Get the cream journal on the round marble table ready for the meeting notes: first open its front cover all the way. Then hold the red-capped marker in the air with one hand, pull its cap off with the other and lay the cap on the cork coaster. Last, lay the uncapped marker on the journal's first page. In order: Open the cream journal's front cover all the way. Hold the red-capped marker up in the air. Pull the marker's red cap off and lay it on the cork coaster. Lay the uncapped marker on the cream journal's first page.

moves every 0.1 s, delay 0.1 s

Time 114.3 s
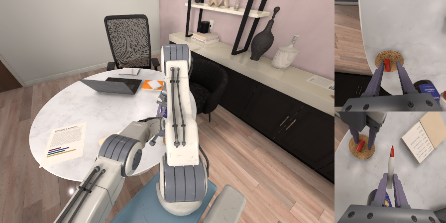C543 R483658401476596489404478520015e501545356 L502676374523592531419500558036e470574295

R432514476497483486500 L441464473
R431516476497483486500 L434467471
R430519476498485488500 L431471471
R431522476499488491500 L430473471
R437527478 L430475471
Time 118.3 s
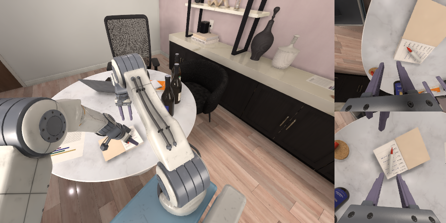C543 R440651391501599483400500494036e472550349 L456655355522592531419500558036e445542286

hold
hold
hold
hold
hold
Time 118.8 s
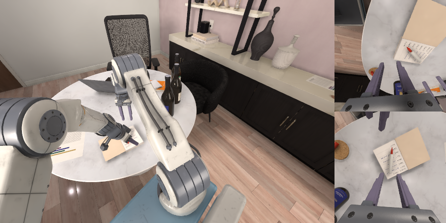C543 R440651391501599483400500494036e472550349 L456655355522592531419500558036e445542286

hold
hold
hold
hold
hold
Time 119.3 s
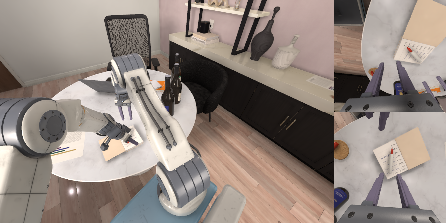C543 R440651391501599483400500494036e472550349 L456655355522592531419500558036e445542286

done
